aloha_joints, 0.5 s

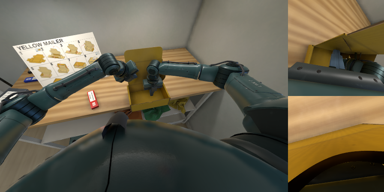R joints 67 34 -86 90 72 -81 58, 472 -151 795, -1 0 -100, -3 -100 0, 0. L joints 64 20 -71 101 46 -67 85, 511 -54 935, 47 -46 -76, 1 -85 52, 0. Torso joints 384. Base. Head -13 54. Camera 98 -16 1303, 58 -13 -80, -22 -98 0
[1.109, 0.356, -1.244, 1.769, 0.810, -1.173, 1.482, 0.00, 1.172, 0.594, -1.509, 1.563, 1.249, -1.416, 1.014, 0.00, 0.384, 0.000, 0.000, 0.000, -0.219, 0.937]

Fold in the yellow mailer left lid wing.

[1.126, 0.299, -1.263, 1.668, 0.784, -1.134, 1.417, 0.00, 1.152, 0.584, -1.518, 1.534, 1.242, -1.388, 1.000, 0.00, 0.383, 0.000, 0.000, 0.000, -0.219, 0.936]
